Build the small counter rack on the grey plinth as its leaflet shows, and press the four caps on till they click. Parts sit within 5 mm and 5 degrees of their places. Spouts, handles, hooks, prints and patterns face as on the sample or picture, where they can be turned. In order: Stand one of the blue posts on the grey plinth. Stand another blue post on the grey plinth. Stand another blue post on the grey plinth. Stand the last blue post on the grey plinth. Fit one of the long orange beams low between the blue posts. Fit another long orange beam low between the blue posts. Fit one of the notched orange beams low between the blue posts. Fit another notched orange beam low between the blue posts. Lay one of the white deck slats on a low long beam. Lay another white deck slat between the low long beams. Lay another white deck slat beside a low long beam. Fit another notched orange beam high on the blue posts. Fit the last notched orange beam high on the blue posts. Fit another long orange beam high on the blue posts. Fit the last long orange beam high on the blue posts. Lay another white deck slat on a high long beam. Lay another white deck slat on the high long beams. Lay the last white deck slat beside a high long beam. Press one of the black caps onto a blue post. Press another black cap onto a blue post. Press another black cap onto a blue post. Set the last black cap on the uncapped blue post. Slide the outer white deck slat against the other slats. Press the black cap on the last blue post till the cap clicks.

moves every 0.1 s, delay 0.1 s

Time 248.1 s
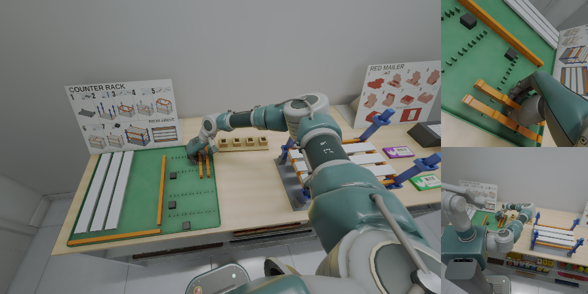C552 R482664359516599501402516486011t515534624i524559626m506560625r490540566l478539560e556571329 E481552

Ri500500499m500496500
Rt500502499i500499499m501500500
Rt501511497i499494499m500498498r500500499l501500499
Rt502518494i498490497m500494496r500500497l501500497
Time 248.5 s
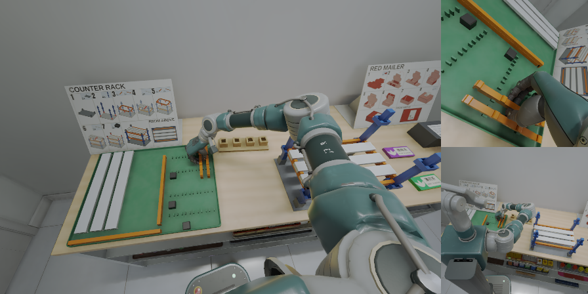C552 R482664359516599501402516486011t515532625i524558625m506557625r490540566l478539560e557571329 E481552

Rt502522492i498488496m499490495
Rr500500497l501500497
R500497498m499491496r500500497
R500494498r500500497l501501498
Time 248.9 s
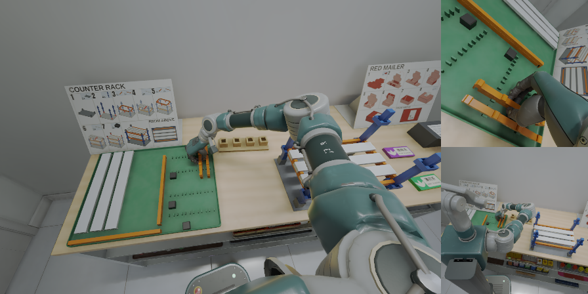C552 R482664359516599501402516486007t515535624i525556625m506557624r490540563l479539557e557571329 E481552

R500487499i497488495r500500497l500500498
R500481499500499500500e504488501
R499475499r500501497l500500498e504484502
R499475498e505484501
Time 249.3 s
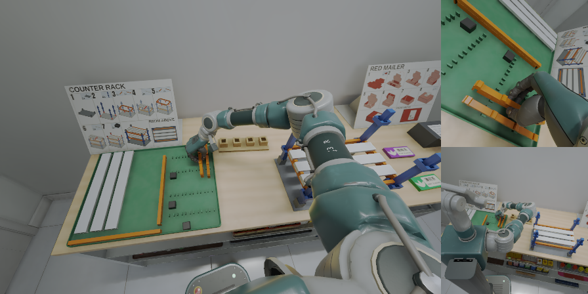C552 R482660359516599501402516486007t515535624i525556625m506557625r490540560l479539554e558568329 E481552

R499482498
Rt503520493r499501498l500501499
hold
hold
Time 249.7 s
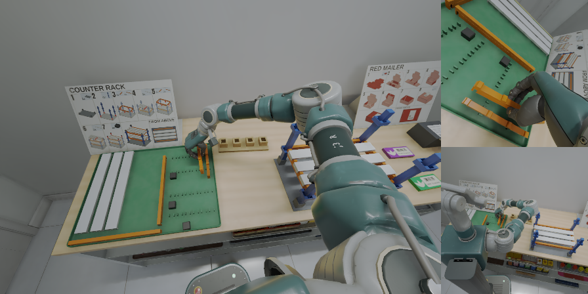C552 R482654359516599501402516485007t514535624i525556625m506557625r490541557l479540552e559563329 E481552

Rr500502499l500501499
R500498499
R502494498500502500500
R507488498500504500500
R517479497501509500500
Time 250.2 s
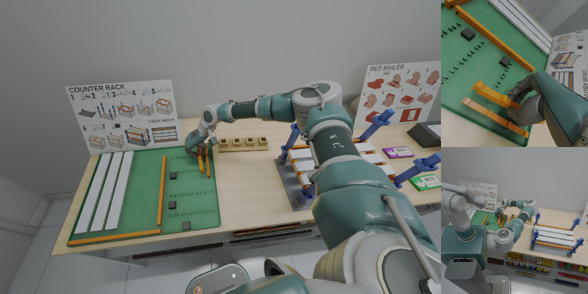C552 R483653359516599501402516486007t515535624i525556625m506557625r490543556l478541551e560563329 E481552

R527472497501514501500
R534467496500518501500
R537465496500519501500
R537464496500520500500e538470482
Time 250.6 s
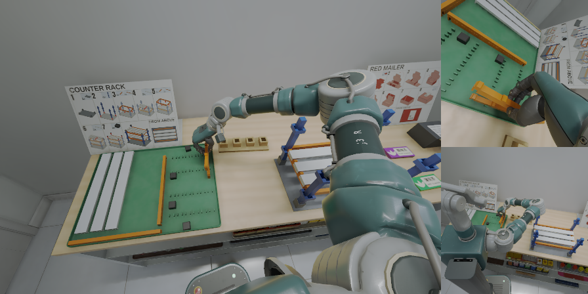C552 R492643358515599499401515504007t515535624i525556625m506557625r490543556l478541551e572554326 E481552

R538464496500520500500e538472478
R537463496500520500500e538479475
R538463495500520500500e542493470
R538463495500520501500
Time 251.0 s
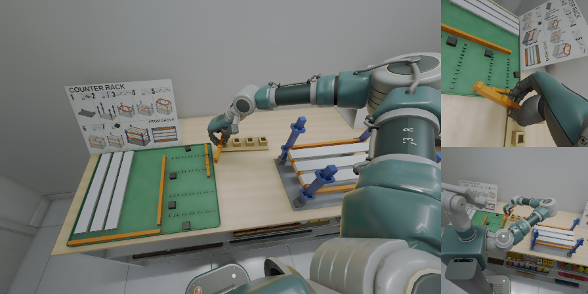C552 R508629357514599495406514532007t515535624i525556625m506557625r490543556l478541551e589543318 E481552

R539464495500521501500t504520493i496488495
R538463496500520500500
R537463496500520499500
R537464496500520500500
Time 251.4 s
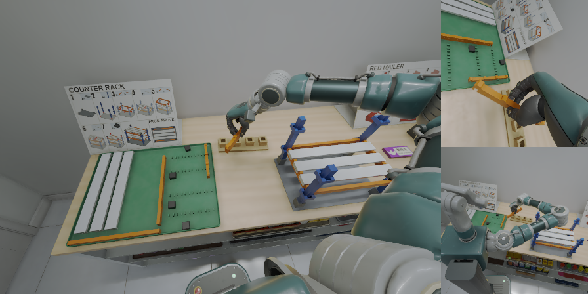C552 R523614356510599492419513557007t515535624i523556625m506557625r490543556l478541551e604542304 E481552

R538464496500520500500
R539464496500520500500
R538464496501520499500
R534469496501518499500
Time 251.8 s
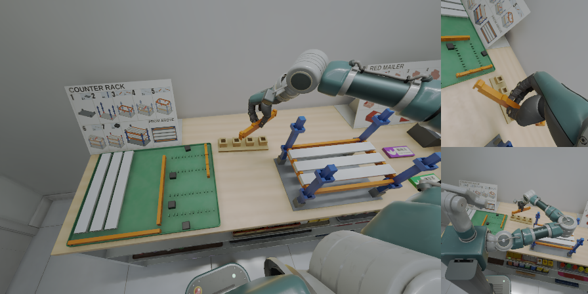C552 R538599355507599490438512578007t515535624i523556625m506557625r490543556l478541551e615545291 E481552

R530476496500516499500
R528487496500515500500
R528495496500516500500
R532498496501517500500
